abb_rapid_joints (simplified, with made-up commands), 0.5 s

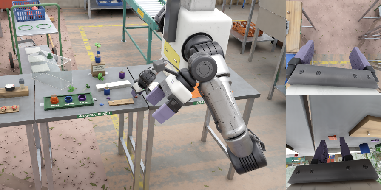R joints -51 41 -9 121 -16 -67 107, 126 -435 30, 25 -47 -85, 88 47 0, 33. L joints -11 57 63 140 -99 106 13, 301 482 527, 70 -1 -71, -9 -99 -7, 94. Torso joints 501. Camera 547 1211 1020, -23 -83 -51, -97 24 5
T_ROB_R: MoveAbsJ [-50.7,41.4,-8.7,120.6,-15.5,-67.3,106.8], v10, fine, tool0;
T_ROB_R: g_MoveTo 32.9;
T_ROB_L: MoveAbsJ [-10.7,56.5,62.9,140.3,-99.0,105.6,13.4], v10, fine, tool0;
T_ROB_L: g_MoveTo 94.0;
Set_torso [501.0];

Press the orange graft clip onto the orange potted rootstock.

T_ROB_R: MoveAbsJ [-49.5,41.6,-9.3,118.6,-15.2,-66.5,107.7], v30, fine, tool0;
T_ROB_R: g_MoveTo 12.9;
T_ROB_L: MoveAbsJ [-10.6,56.6,62.9,140.2,-98.9,105.7,13.5], v10, fine, tool0;
